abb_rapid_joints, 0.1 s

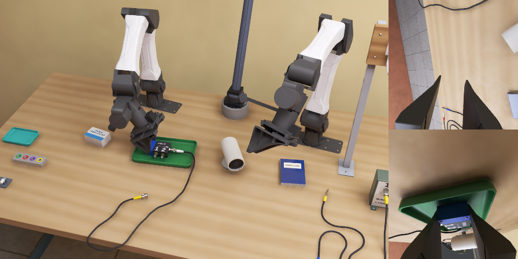R joints 11 4 125 49 56 -87, 314 -191 21, -8 55 -83, -99 -16 0, 49. L joints 9 -17 116 45 82 85, 377 181 185, 56 -23 -80, -77 21 -60, 42. Camera 1317 432 1042, -71 -32 -63, -39 92 -3
T_ROB_R: MoveAbsJ [11.2,3.6,125.4,49.3,56.5,-87.4], vmax, fine, tool0;
T_ROB_R: g_MoveTo 49.4;
T_ROB_L: MoveAbsJ [9.1,-16.8,116.0,44.5,81.9,84.9], vmax, fine, tool0;
T_ROB_L: g_MoveTo 42.2;

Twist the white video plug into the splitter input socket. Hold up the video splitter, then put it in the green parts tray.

T_ROB_R: MoveAbsJ [11.5,3.6,124.3,50.2,56.9,-86.6], vmax, fine, tool0;
T_ROB_R: g_MoveTo 64.5;
T_ROB_L: g_MoveTo 42.1;
